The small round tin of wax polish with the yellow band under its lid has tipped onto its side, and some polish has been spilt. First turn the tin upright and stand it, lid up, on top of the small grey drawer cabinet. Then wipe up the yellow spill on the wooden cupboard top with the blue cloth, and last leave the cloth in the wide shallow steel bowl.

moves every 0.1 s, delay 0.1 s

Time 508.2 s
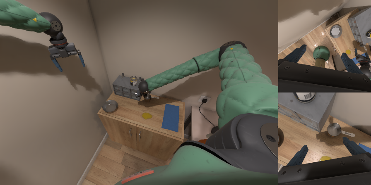C546 R512675401497590543590483541110e623562369 L402586377500600500590500544110e356478269

R541529468488477494500e534515476
R543527471489479494500e532512476
R546526472490480495500e531509475
R548523475490481495500e531509473
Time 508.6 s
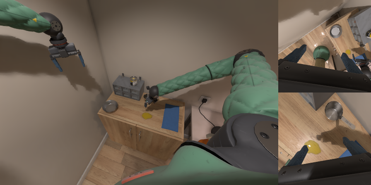C546 R527686391494596529574485566110e635566361 L402586377500600500590500544110e356478269

R550522476490481495500
R552520479491483495500 L499499498
R552517481492484496500e525502474
R552516482492485496500e524502474
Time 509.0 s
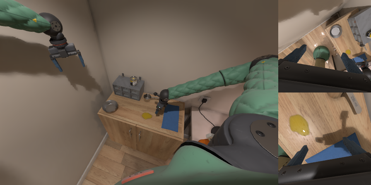C546 R550696381495599513551491586110e651567345 L402586377500600500590500544110e356479270

R553516483492485496500
R552518484493486496500
R547521485494487496500
R529522490496492497500e502507497
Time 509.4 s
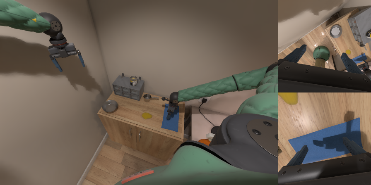C546 R571704376499600502533498595110e660567335 L401586378500600500590500544110e355479270

R513520495498496498500
R502512498
R500503500500500500500
hold
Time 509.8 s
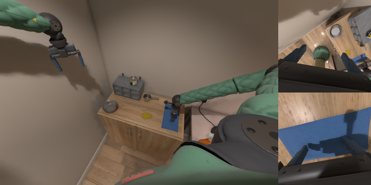C546 R575710375500600500529500596110e659569336 L401586378500600500590500544110e355479270

R500498498
hold
R499501498
R499503499
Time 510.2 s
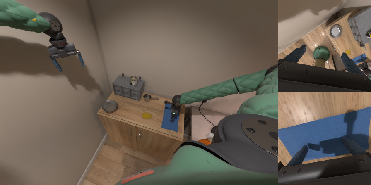C546 R575710375500600500529500596110e659569336 L401586377500600500590500544110e355479270

R499504499
R500504500
R500505499
R500504499
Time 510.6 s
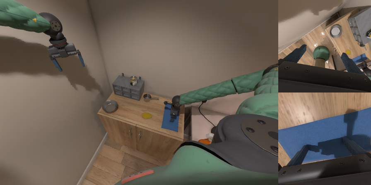C546 R575712375500600500529500596110e658570337 L401586378500600500590500544110e355479270

R500504498
R500504498
R500498499
hold
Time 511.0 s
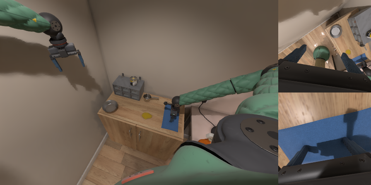C546 R575713375500600500529500596110e658570338 L401586378500600500590500544110e356479270

hold
hold
hold
hold
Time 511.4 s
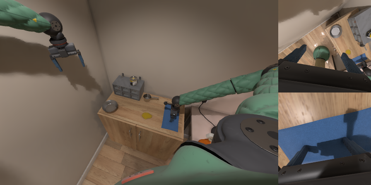C546 R575713375500600500529500596110e658570337 L401586378500600500590500544110e355479270

R500499498500500500490
R500499498500500500490
R500500498500500500490
R500500498500500500490
